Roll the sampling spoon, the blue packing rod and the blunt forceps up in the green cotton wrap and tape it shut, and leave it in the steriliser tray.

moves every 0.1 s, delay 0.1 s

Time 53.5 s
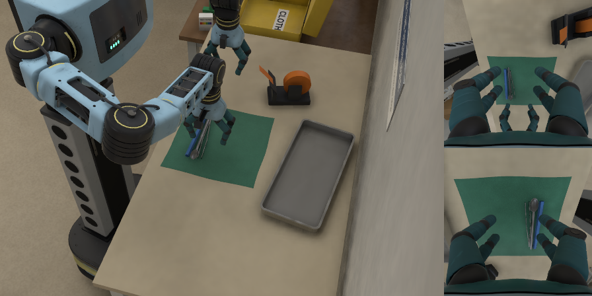C550 R490764482500600501404500528068t519457631i519542631m481542631r481458631e453690417 L501743526500600500596500473048t519532631i519467631m481466631r481534631e514683601

R498500499 L498500499t500502500
Lt500503501i500496501
Lm500498500r500502500
R498500499 L498499499
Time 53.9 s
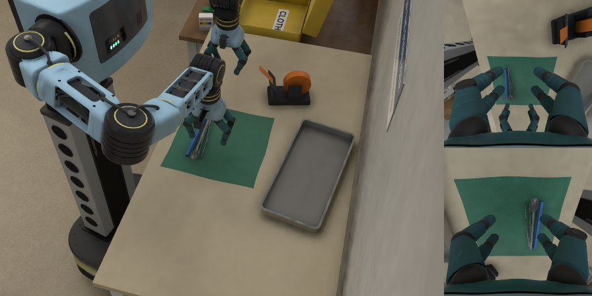C550 R489764482500600501404500528069t519457631i519542631m481543631r481457631e453690417 L501743526500600500596500473049t519533631i519468631m481468631r481532631e514683601

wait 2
B497497503
B488490514
B476479528
B466469540
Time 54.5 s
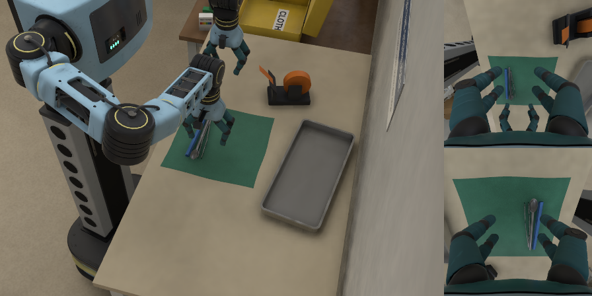C550 R489764482500600501404500526069t519457631i519542631m481543631r481457631e452690417 L499743527499600500597501474049t519533631i519467631m481467631r481533631e511683601

B459463548
B457461551
B460464547
B468471538
